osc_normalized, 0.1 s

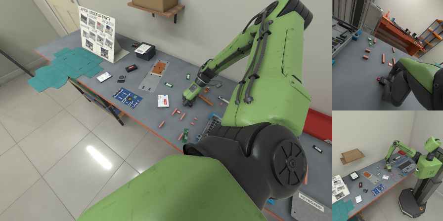R 367 -361 2, 0 3 -100, -3 100 3, 6, tips 18 31 106, 18 61 108, 6 44 69, -10 40 61. Base. Camera 107 -36 577, 44 -27 -86, -53 -85 0

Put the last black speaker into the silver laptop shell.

[-0.001, 0.001, 0.029, 0.000, 0.000, 0.000, 1.00, 0.000, 0.000, 0.000, 0.000, 0.000, 0.000, 0.000, 0.000, -0.006, 0.000, 0.003, -0.007, 0.000, 0.000, 0.000]
